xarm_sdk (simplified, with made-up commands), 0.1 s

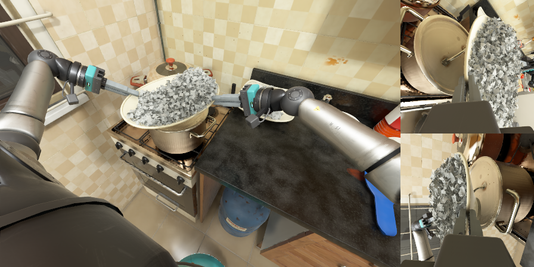R 477 208 176, 7 93 -37, 1 -37 -93, 5. L 371 468 173, 56 -63 -54, 6 -62 78, 4. Camera 79 40 495, 58 33 -75, 50 -87 0
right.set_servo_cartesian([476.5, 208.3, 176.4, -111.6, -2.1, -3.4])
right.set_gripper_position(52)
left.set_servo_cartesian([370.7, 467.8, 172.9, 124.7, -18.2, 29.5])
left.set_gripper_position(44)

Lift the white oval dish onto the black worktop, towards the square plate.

right.set_servo_cartesian([474.7, 207.3, 180.3, -110.8, -2.7, -3.4])
right.set_gripper_position(2)
left.set_servo_cartesian([370.0, 467.7, 174.9, 124.0, -17.7, 30.2])
left.set_gripper_position(2)
